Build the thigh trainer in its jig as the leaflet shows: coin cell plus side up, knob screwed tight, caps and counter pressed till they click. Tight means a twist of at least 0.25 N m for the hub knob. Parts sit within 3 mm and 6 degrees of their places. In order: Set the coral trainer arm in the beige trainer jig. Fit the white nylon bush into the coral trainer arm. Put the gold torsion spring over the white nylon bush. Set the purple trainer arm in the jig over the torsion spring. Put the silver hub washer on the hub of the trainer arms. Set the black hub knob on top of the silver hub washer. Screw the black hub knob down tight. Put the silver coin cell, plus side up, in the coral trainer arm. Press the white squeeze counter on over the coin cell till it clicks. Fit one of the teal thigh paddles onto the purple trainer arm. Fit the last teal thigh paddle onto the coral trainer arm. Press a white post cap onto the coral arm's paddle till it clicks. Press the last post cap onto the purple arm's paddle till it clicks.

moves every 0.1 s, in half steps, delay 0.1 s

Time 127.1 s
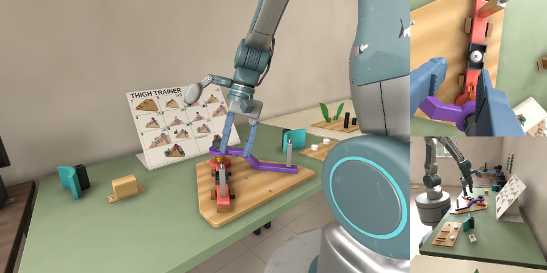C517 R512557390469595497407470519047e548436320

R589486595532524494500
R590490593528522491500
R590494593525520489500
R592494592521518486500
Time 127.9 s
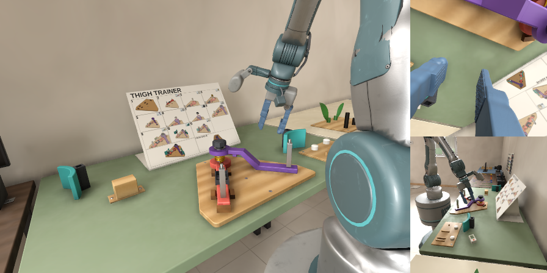C517 R548553429484592536410471533047e554438329

R591504587505510483500
R591506587502508482500
R589510587497506483500
R587514586495506485500
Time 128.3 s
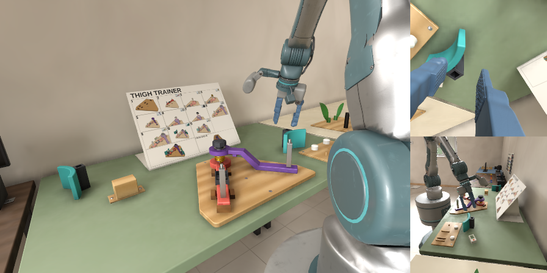C517 R567554448496592539410480539047e558443343

R588522582493504486500
R586530580489504486500
R579546575486502487500
R565558564488502489500
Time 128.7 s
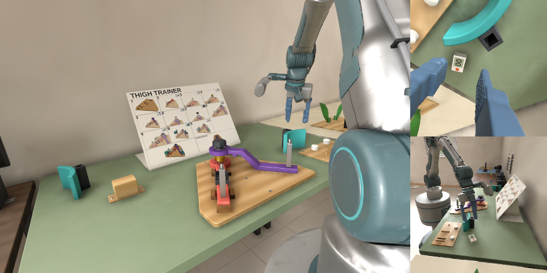C517 R585559466506594533410491542047e565454361

R541560539
R517552516498500498500
R502530502500500498500
R498512500
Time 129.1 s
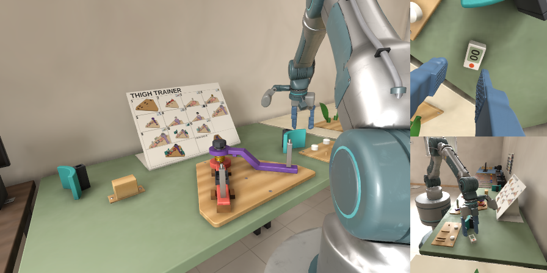C517 R595571475510596527410498543047e569467374

hold
hold
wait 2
R496496497
hold
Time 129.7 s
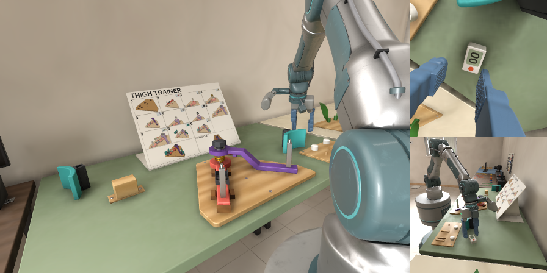C517 R595573476511596527410498543047e569467375

hold
hold
R496516499500500500492
R492534498
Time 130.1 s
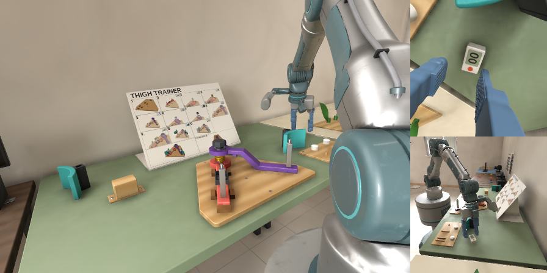C517 R595573475511596527410498543047e569467375

R494540499
R498528498
R501516496
R501506494
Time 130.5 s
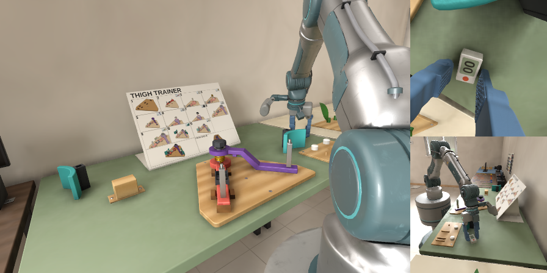C517 R594580476511596527410498543039e569470377

R501498496
hold
R500496498500500500461
hold
